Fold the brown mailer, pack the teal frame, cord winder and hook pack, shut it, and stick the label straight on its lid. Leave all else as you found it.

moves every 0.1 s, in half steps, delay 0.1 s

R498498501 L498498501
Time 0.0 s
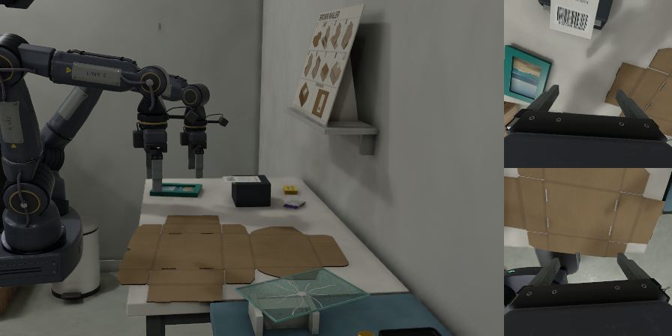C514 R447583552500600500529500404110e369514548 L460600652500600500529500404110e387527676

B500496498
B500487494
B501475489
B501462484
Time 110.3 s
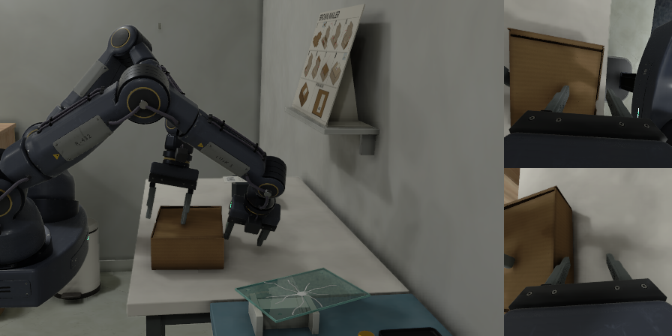C514 R498618559477580556597522509069e451526503 L453606556485595472402481490070e419507622

R500496500 L497498499
R507482500 L497484499
R516464502 L499468506501500497460
R511442502 L513464527498498482500
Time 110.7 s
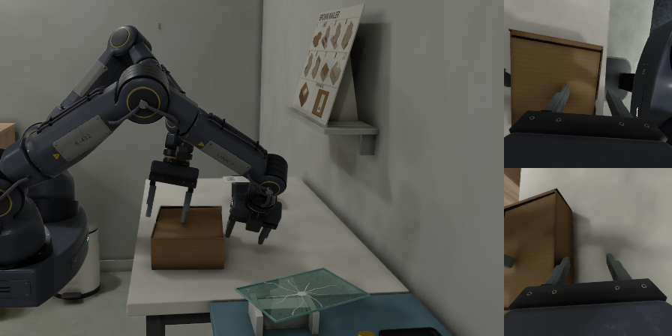C514 R500615559477580556597522509069e451526503 L453604556485595472402481490070e419507622

R503430498497500499464 L528468554495494467500
R504426483494508502500 L543470581493490457500
R510434467487522506500 L553470597493488449500
R514450452477540513500 L565470611494486447500
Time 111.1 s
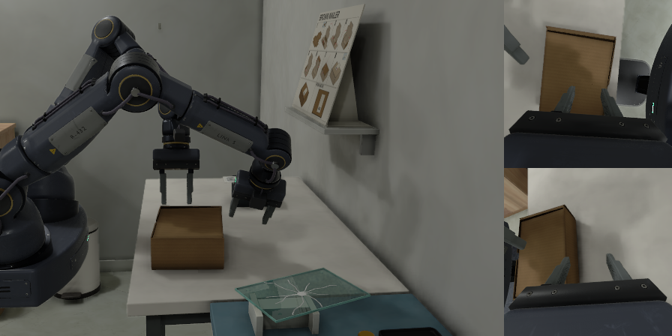C514 R502602557478581554597523504069e447521503 L460598568509594468401505485042e406501629

R514470448468552516500 L567472614498486449500
R517482439464560518500 L569476620503484450500
R520484432463564520500 L570478622508484450500
R522484428463564517500 L570482622511486450500
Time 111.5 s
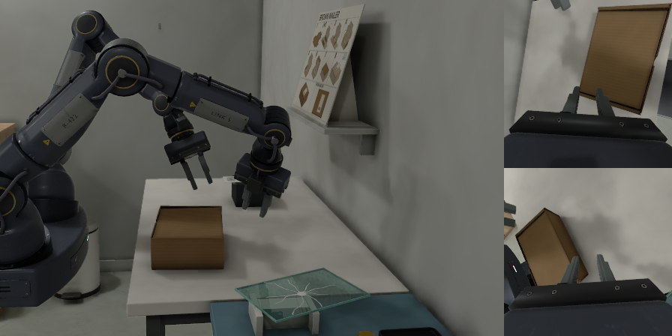C514 R506595543487591539585531456033e441514505 L476592595550582472414544475030e388497637

R521486429465564513500e491492530 L570486622514488452500
R521486429468566509500 L571488623518488455500
R521486429469568504500 L571492623522488457500
R521486429471568500500 L567496618526488459500
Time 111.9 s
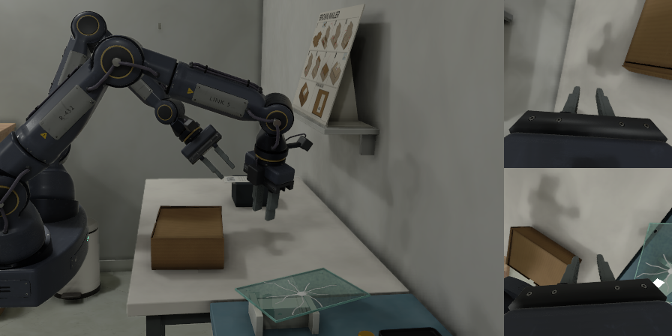C514 R510593531494597523557523421033e439512510 L489590618573567485432569475030e388498639

R520486428471568500500 L567500618530488461500
R520486435474564500500 L563504607530490466500
R516488444477556501500 L558508596529490471500
R508492464484534501500 L546508578525492476500e560534504
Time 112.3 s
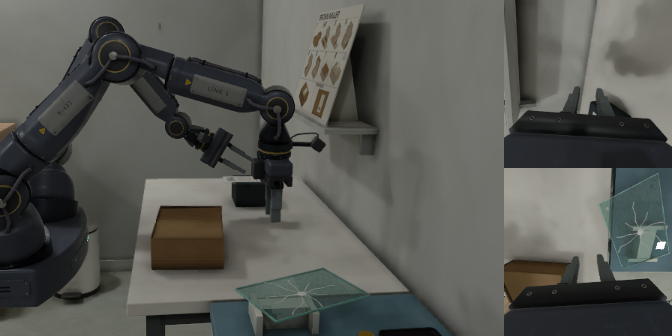C514 R515590517500600505514505401033e438512514 L502590641588547502454588487030e399501636

R500496486493512500500 L533508555520494482500e546530508
L518506531511496491500e529518505
L505500508
hold
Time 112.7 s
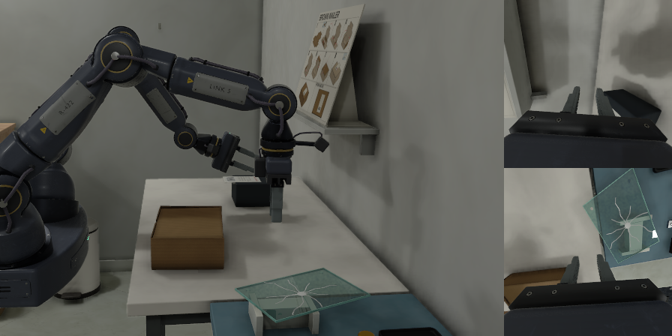C514 R515589514501600500504500400033e438512515 L508592652592537510463593495030e409506637

hold
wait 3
L501500497
hold
hold
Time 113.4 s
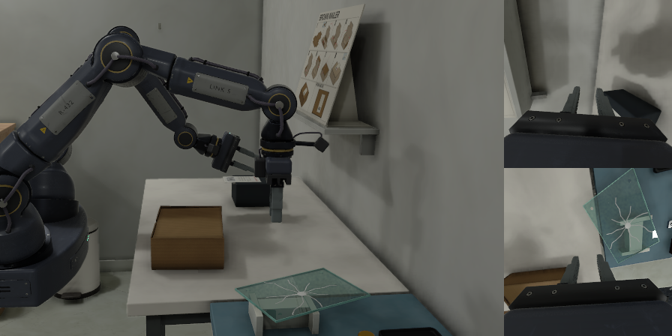C514 R515589514500600500504500400033e438512515 L508592651592537510463593495030e409506637

hold
B499500500
B492504501
B479510503
B465516505
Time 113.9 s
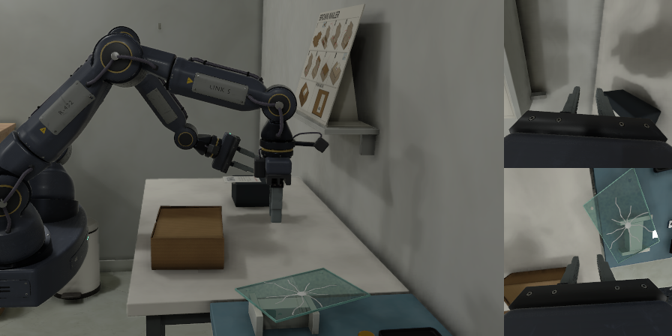C514 R514590514500600500504500400033e435512517 L507593652592538510463593495030e405506638

B454520507
B449522508
B449523508
B455520506
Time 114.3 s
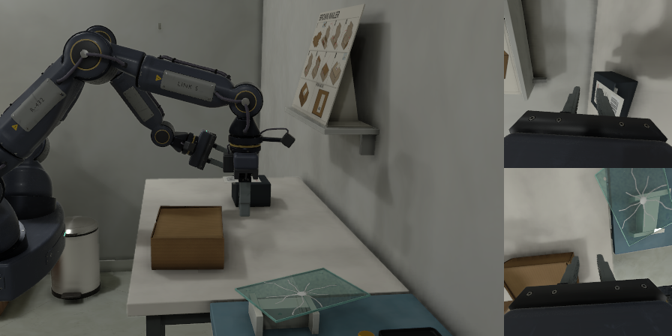C514 R493589524501600500506500400033e414512525 L484592661592537512463593494030e382506646

B466515505
B479509503
R502500496
hold
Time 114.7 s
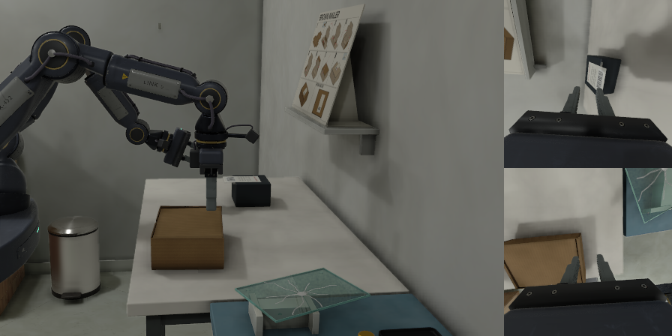C514 R481589530501600500508500400033e405513529 L469592667592537513463593494030e371507649

hold
hold
hold
R493498500 L494514499
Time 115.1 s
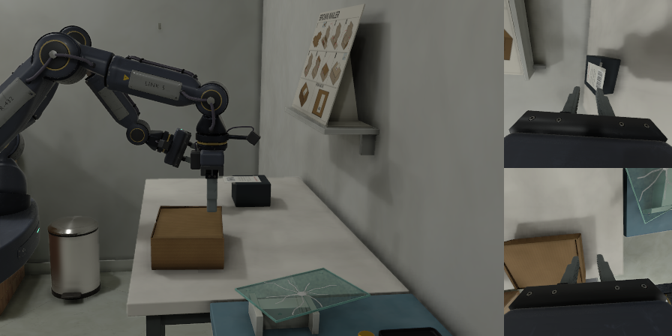C514 R482590529500600500508500400033e405512529 L470592667592537513463593494030e371507649

R491498501 L494532499
L493538500
R496498501 L493530500502498499500
L496518501
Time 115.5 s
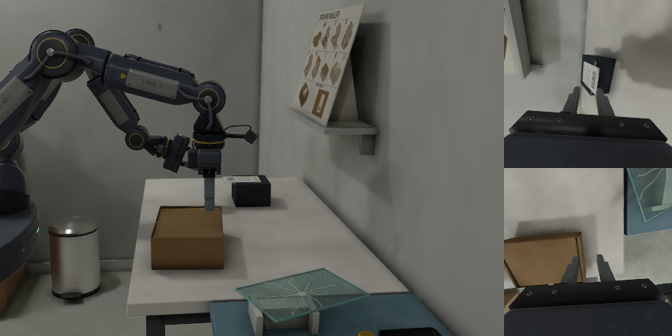C514 R480589530501600500508500400033e404512529 L469597667592537513463593494030e374509650

L497506499
hold
hold
hold
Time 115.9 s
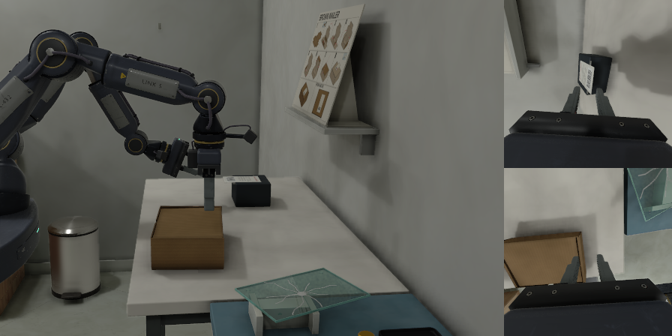C514 R480589530501600500508500400033e403512529 L469600667592537514464593494030e376510650

hold
R499498498
L500496500
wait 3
L507508500502500489500
L517518504504502476500
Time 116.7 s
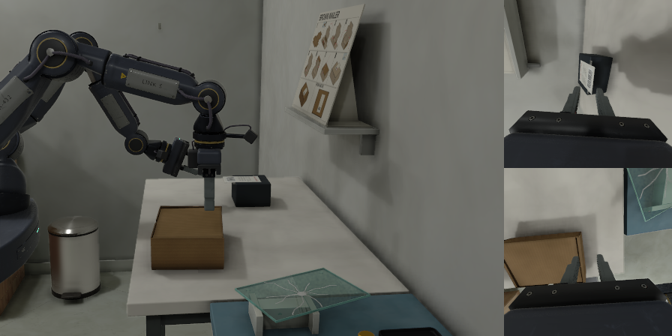C514 R480589530500600500508500400033e404512529 L469600667592537514464593494030e376510650

L522526505504502469500
L522522505505502468500
L524520504505500468500
L527518504504500469500
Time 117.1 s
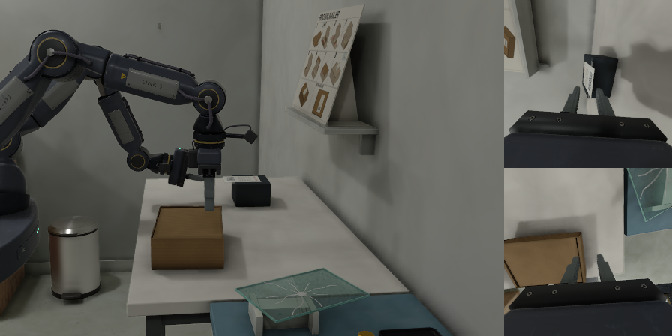C514 R480589530501600500508500400033e404512529 L473604668597519514482598497030e386521653

L534514504504500476500
L539508505502500484500
L541502504502500492500
L534498504
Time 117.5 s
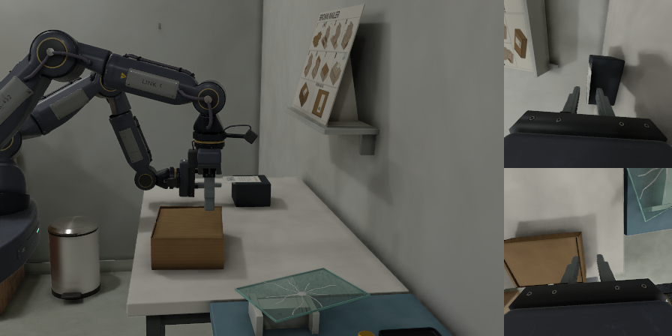C514 R480589530501600500508500400033e404512529 L480608669599501514499600500030e394534655

L518498502
hold
L499498498
L499498498500500500470
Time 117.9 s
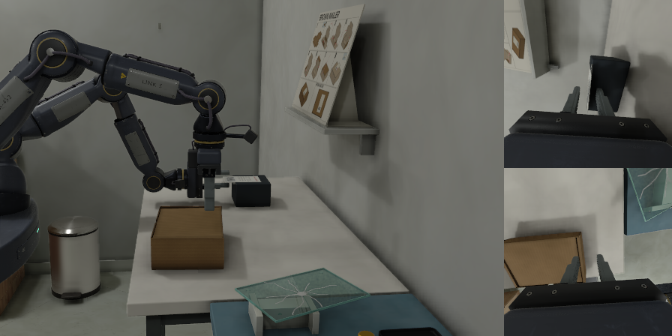C514 R480589530501600500508500400033e403512529 L485608670599500514500600500030e396536655

hold
hold
hold
hold
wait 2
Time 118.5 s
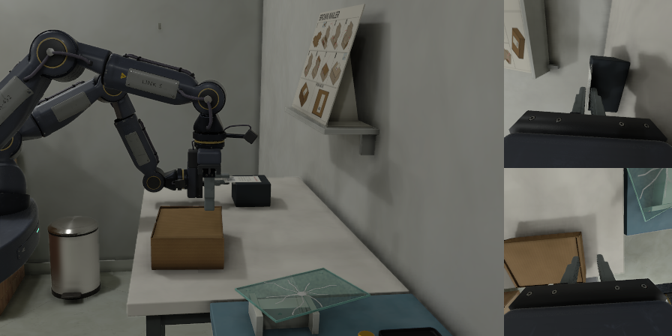C514 R480589530500600500508500400033e404512529 L485608670599500514500600500000e396536655

hold
hold
hold
L492486498
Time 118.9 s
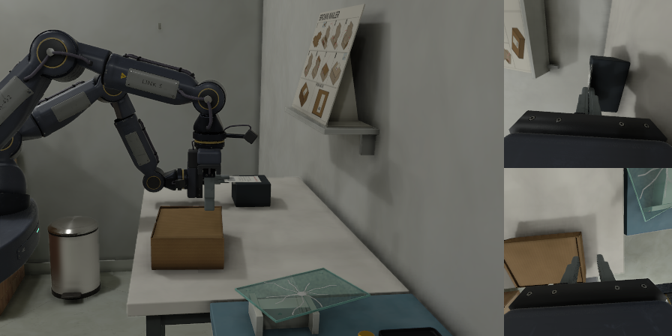C514 R480589530500600500508500400033e404512529 L485608670599500514500600500000e396536655

L486472497
L481458496
L481452496
L481448496
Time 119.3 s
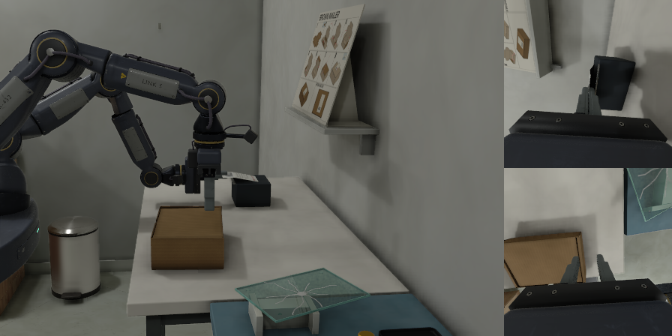C514 R480589530500600500508500400033e404512529 L483603670599500514500600500000e393532655

L479446497
L479448497
L480452491
L482470464
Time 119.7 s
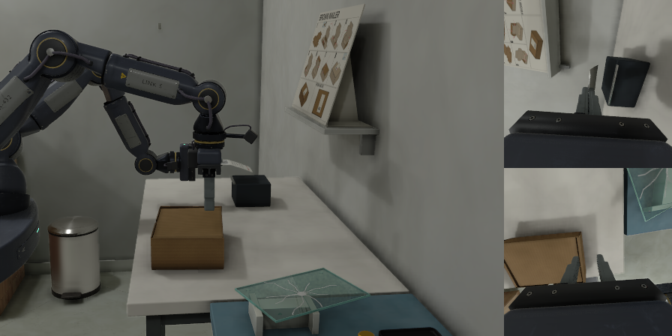C514 R480589530500600500508500400033e404512529 L479593669599500514500600500000e387522653

L481488434499502503500
L480498410
L479498399499502503500
L477498395501502504500
